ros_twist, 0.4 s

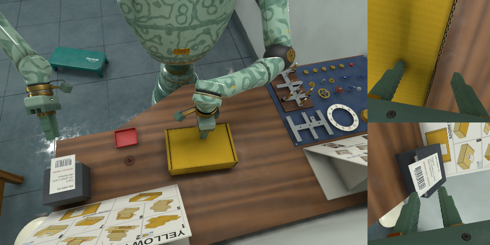R 415 -436 148, 82 9 -56, 56 6 83, 28. L 408 42 85, 0 1 -100, -100 -2 0, 70. Base. Camera 710 -75 757, -43 7 -90, 12 99 2

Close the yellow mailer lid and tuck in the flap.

right_twist: {linear: {x: 0.000, y: 0.000, z: 0.000}, angular: {x: 0.00, y: 0.00, z: 0.00}}
right_gripper: {position: 0.028}
left_twist: {linear: {x: 0.021, y: 0.022, z: 0.058}, angular: {x: -0.02, y: 0.00, z: 0.02}}
left_gripper: {position: 0.066}
cmd_vel: {linear: {x: 0.000, y: 0.000}, angular: {z: 0.000}}
